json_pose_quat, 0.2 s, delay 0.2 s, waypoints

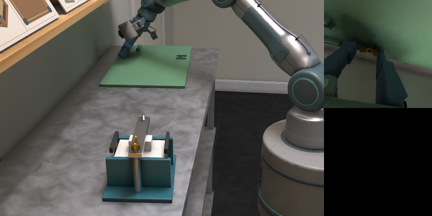R 811 -195 30, 51 18 -84, -33 94 0, 53. Base. Camera -118 1296 574, 41 -81 -41, -90 -44 -2
{"arm": {"position": [0.811, -0.195, 0.030], "rotation": [0.276, -0.161, 0.946, 0.048], "gripper": 0.053}, "base": [0.000, 0.000, 0.000]}

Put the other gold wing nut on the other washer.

{"arm": {"position": [0.811, -0.194, 0.031], "rotation": [0.277, -0.168, 0.945, 0.049], "gripper": 0.013}, "base": [0.000, -0.001, 0.000]}
